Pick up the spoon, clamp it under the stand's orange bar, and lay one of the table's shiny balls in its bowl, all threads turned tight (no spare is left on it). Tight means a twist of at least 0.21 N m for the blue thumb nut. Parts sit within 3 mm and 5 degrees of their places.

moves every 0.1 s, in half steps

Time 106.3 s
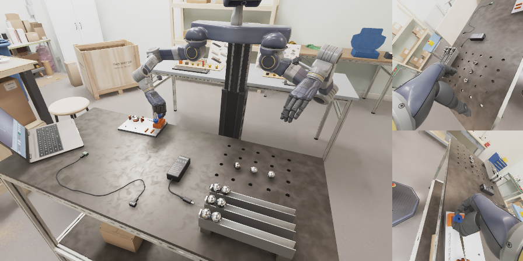C534 R451647508502600501574499433007t514531624i517562625m507545562r490543556l478542550e434589599 L595601432500600500580500559096t515512623i521394624m504394625r487393622l472396602e655603487

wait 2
Rt511527490i503476490
Rt504510497i500491497
Rt500499500i501500500
Rt496495500i501503500
Rt495493500i501504500
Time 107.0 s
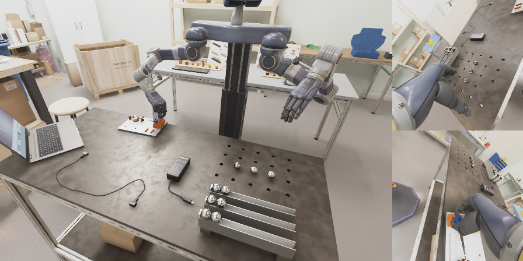C534 R452647508502600501574499433007t518532623i517563625m507545562r490543556l478542550e434589599 L596601432500600500580500559096t515512623i521394624m504394625r487393622l472396602e655603487

Rt496494500i500505500
Rt498491501i500508501m500499505r500499502l500499501
R502498502t500494501i499509501m500498507r500498506l500498505
Ri499506501m500499509r500498504l500498504
Ri499500500m500500506r500497504l501499506
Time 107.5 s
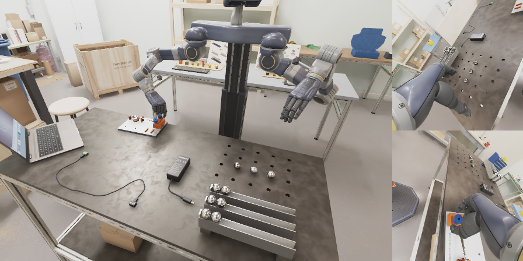C534 R451647508502600501574499432021t514522624i516573626m507543569r490541560l478540554e435589599 L595601432500600500581500559096t515512623i521394624m504394625r487393622l472396602e655603487

R500500502500498500500i499498500m500501505r500498504
R498500500498472502500l501500504
R496498496498438502500l500500502
R496498496500418500500r500500502e464492413
R500500498500414500500r500501501l500500501
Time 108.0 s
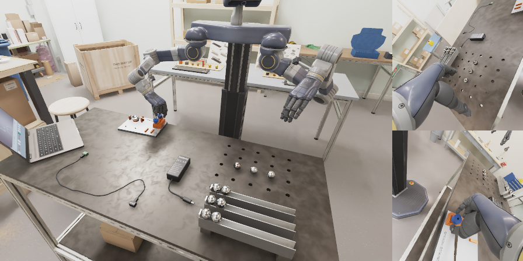C534 R450646507501600500591499458021t514522624i515571626m507544574r490539564l479539559e430589588 L595601433500600499580500559096t515512623i521394624m504394625r487393622l472396602e655603487

R502500500500414502500r500501501e475488414
R502498502500414502500r500501501
R502498504500414500500e486480413
R502500502500418500500
R500500500500446500500
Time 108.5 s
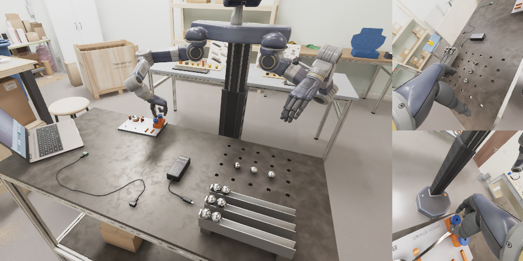C534 R450646507501600501590499545021t515522624i515571626m507544574r490540566l479539560e425585566 L595601432500600500580500559096t515512623i521394624m504394625r487393622l472396602e655603487

hold
hold
R502500504500500502500
hold
hold
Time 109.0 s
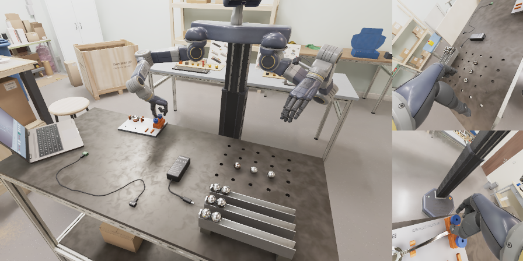C534 R450646507500600501585499552021t515522624i515571626m507544574r490540566l479539560e425585564 L595601432500600500581500559096t515512623i521394624m504394625r487393622l472396602e655603487

Rt501503500i500496500
Rt501505500i500494500
Ri500494500
Rt500499500i500494500
Ri500494500
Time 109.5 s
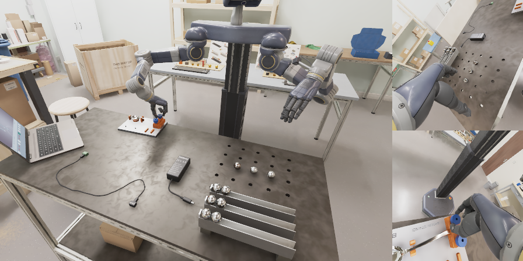C534 R450646507500600501585499552016t515524625i515565626m507544574r490540566l479539560e425585564 L595601432500600500581500559096t515512623i521394624m504394625r487393622l472396602e655603487

Rt500499500i500494500
Ri500493500
Rt501512498i502489496m500500499r500500499l500500499
Rt502525493i504478490m500500497r500500497l500500497
Rt504536487i507468483l501500497
Rt504534487i506469484m500500497r500500497
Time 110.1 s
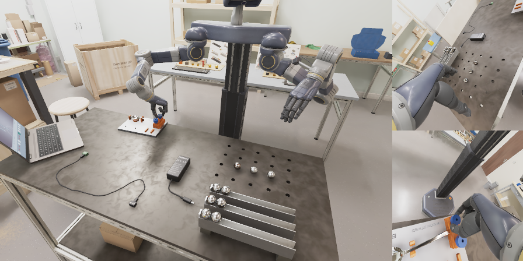C534 R450647507500600501585499552012t514525624i516560625m507544572r490540563l479539557e425585564 L595601432500600500581500559096t515512623i521394624m504394625r487393622l472396602e655603487

R498496500t504534487i506468484m500500497r500500497l501501498
R498496500500502500500m500500497l500500498
R498496500500522500500t504530490i505470486m500500497r500500497l500500498
R498496500500546500500t505532488i506467483m500500497r500500497l500500498e502506538
R498496502498558500500m500500497l500501498
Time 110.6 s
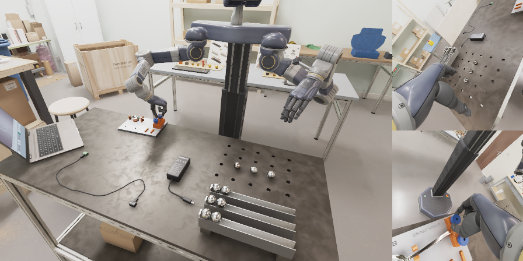C534 R450646507500600501593499538011t511526624i517561626m507544567r490540560l479540554e425586567 L595601432500600500581500559096t515512623i521394624m504394625r487393622l472396602e655603487

R500496502498560500500t509532488m500500497r500501497l500501498e506508555
R500496500500560500500m500500497l500501498
R500496498500556500500e509504551
R498496498498538500500t511531488i506469484m500501498r499501499l500501499
hold
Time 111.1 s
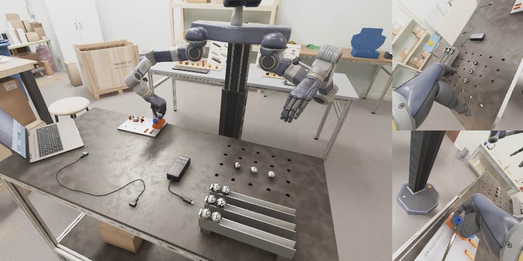C534 R450646507501600501600499491009t508528623i516559625m507544563r490541557l478541552e427588580 L595601432500600500581500559096t515512623i521394624m504394625r487393622l472396602e655603487

Rt515531488r499502499l500501499
R498496500
R500500502500500500500
hold
R500498502t516531488
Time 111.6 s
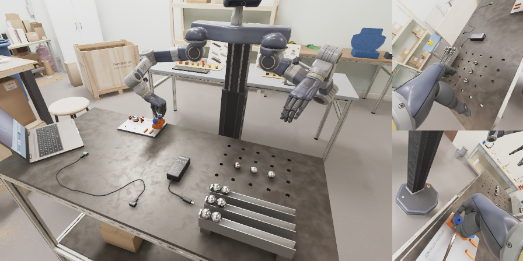C534 R450647507501600501600499491009t510528623i516559625m507545563r490543556l478542551e427588580 L595601432500600500580500559096t515512623i521394624m504394625r487393622l472396602e655603487

hold
Rt514528491i505473487
Rt506513497i502487496
Rt498500500i500501500
Rt499498500i500502500
Rt499497500i499502500
Rt500496499i499503499
Rt502492500i499511499m500500502r500499502l500499501
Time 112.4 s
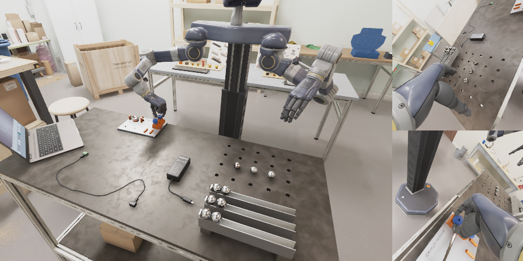C534 R450646507501600501599499490014t509524623i516562626m507545563r490543556l478542551e427588581 L595601432500600500581500559096t515512623i521394624m504394625r487393622l472396602e655603487

Rt504496500i499512499m500499507r500498506l501497503
Rt505499501m499500507r500499505l501498506
Ri500503501m499500506r500499503l501499504
Rt502501501i500499501m500499505r500500502l500500502
R500498498m500499504r500500502l500500502
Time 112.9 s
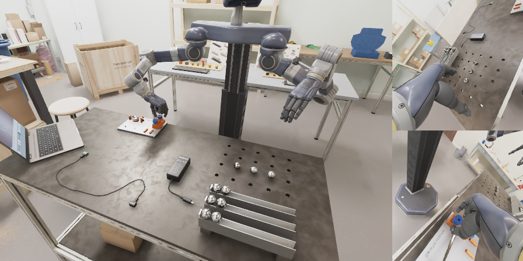C534 R450646507501600501599499490023t514521624i515574626m506544571r490541561l479540556e427588581 L595601432500600500581500559096t515512623i521394624m504394625r487393622l472396602e655603487

R500496494t501500500m500499503r500500502
R501498490498478500500r500500502
R501498490498446500500r500500502l500500502e488490435
R502500494500426502500r500500502e487482417
R502500498500422502500
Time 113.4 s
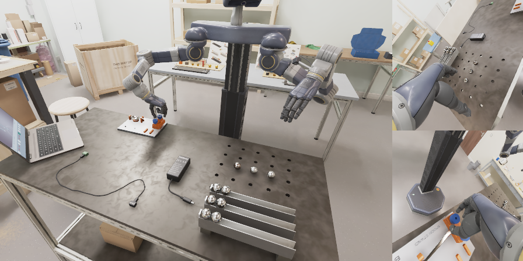C534 R450646504501600501597499524022t515521624i515573626m506543574r490541565l478540559e425586569 L595601432500600500580500559096t515512623i521394624m504394625r487393622l472396602e655603487

R502498500500444500500r500499501
Rr500499501l501499501
R500500504500496500500
R500500506
hold
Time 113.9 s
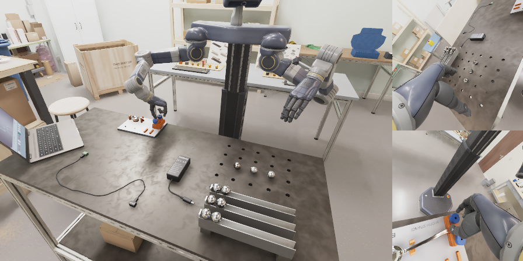C534 R450646504501600501588499547022t515521624i515573626m506543574r490540566l479539560e425586563 L595601432500600500581500559096t515512623i521394624m504394625r487393622l472396602e655603487

hold
Rt501501500i500497500
Rt501505500i500494500
Rt500505500i500494500
Ri500494499
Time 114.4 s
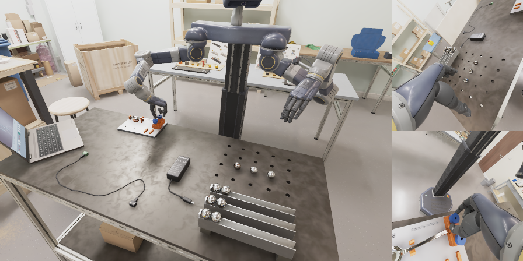C534 R450646504501600501588499547016t515525624i515568626m506543574r490540566l479539560e425586563 L595601432500600500581500559096t515512623i521394624m504394625r487393622l472396602e655603486

Rt500504500i500494500
Rt500504500i500494500
Rt500501500i500498500
Rt501514496i502486495m500500499r500501498l500501498
Rt502526491i504475489m500500497r500500497l501500497
Rt504533487i506469485
Ri506470486m500500497r500500497l501500497
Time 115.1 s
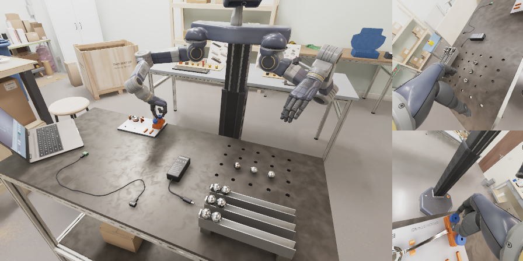C534 R450646504501600501588499547010t514528624i515563625m506543572r490540564l479539557e425586563 L595601432500600500581500559096t515512623i521394624m504394625r487393622l472396602e655603486

R500500502500500502500t504533487i506469486m500500497r500500497
R500502504m500500497l501500497
R500504504498520502500m500500497r500500497l500500498
R500504502498548500500e501506540
R500504502500562500500t507533487m500500497r500501497l500501498
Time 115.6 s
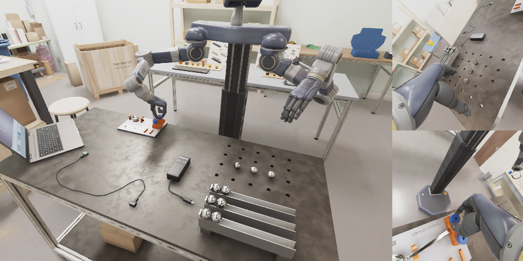C534 R450646504500600500595500532010t512528624i516563625m506544567r490540560l479539554e425586567 L595601432500600500581500559096t515512623i521394624m504394625r487393622l472396602e655603486

R498504504500566500500
R498504502500568500500e512516565
R496504502500568500500t513532487m500501498r500501498l500501499
R496502504500548498500e511506547
R496502504500522500500t518531487m500501498l500501499
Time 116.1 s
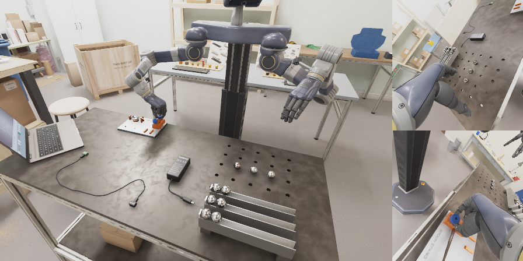C534 R450647504500600501597500477007t504531622i517561625m506544564r490541557l479541552e428589582 L596601432500600500580500559096t515512623i521394624m504394625r487393622l472396602e655603487

Rr499501499l500501499
R496502504500502500500t521530487r499502499
hold
R500500504500500500500
Rt522530487
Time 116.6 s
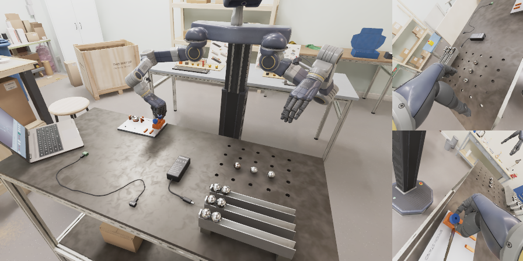C534 R450647504500600501597500476007t505531622i517561625m506545563r490543556l478542551e428589582 L595601432500600500581500559096t515512623i521394624m504394625r487393622l472396602e655603486

hold
Rt523531486
hold
Rt512517496i501485495
R500500506t499500500i500499500
Rt499499500i500501500
Rt500498500i500503500
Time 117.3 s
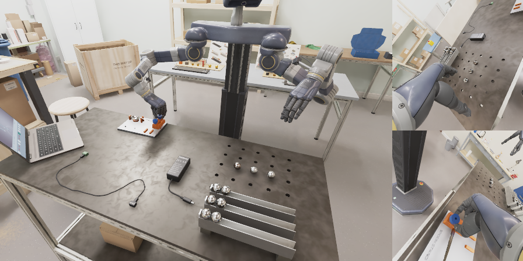C534 R450647504500600501597500476010t504529623i517563625m506545563r490543556l478542551e428589582 L595601432500600500581500559096t515512623i521394624m504394625r487393622l472396602e655603487

Rt502497500i500503500
Rt505491501i500508500m500499503r500499502l500499501
Rt509491501i499509500m500500506r501497503l501497503
Rt508494501i499506500m500500506r500498506l500499504
Rt506499501i499502500m500500506r500499504l500499503
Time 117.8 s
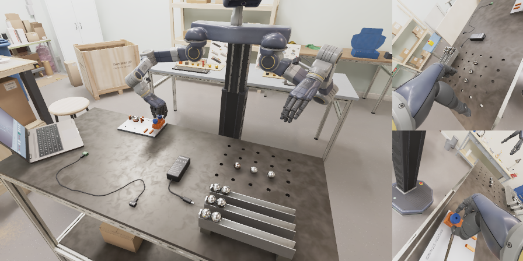C534 R450647504500600501597500475023t512520624i516573625m506544568r490540559l478540553e428589582 L595601432500600500581500559096t515512623i521394624m504394625r487393622l472396602e655603486

Rm500499505r500500503l500501504
R500486502m500499504r500500502l501499504
R498462504498502500500t501501500m500500503r500500502l501499504
R498444504r500500502
R500436502r500500502e494466498
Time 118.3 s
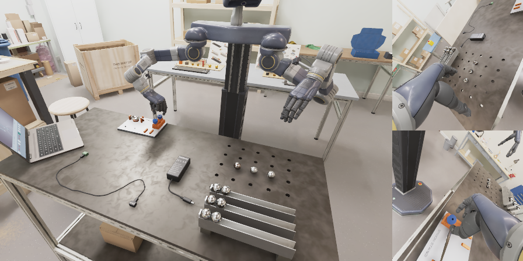C534 R450640504500600500597500474022t514521624i516573625m506544574r490540563l479539559e428586584 L595601432500600500581500559096t515512623i521394624m504394625r487393622l472396602e655603487

R502442502i499500500r500500502e494464498
R502458502r500500502
R500474502
R500486502
hold
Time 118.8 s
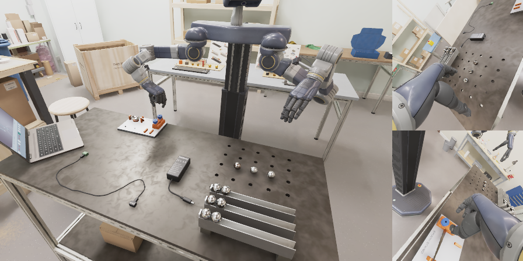C534 R450630504500600500597500474022t515521624i515573625m506544574r490540566l479539559e427581584 L595601432500600500580500559096t515512623i521394624m504394625r487393622l472396602e655603487

hold
hold
Rt500496501i501505501m500500504
Rt500486502i502514502m499504521
Rt500475501i505525501m498525543
Rt501472498i505527498m499548544
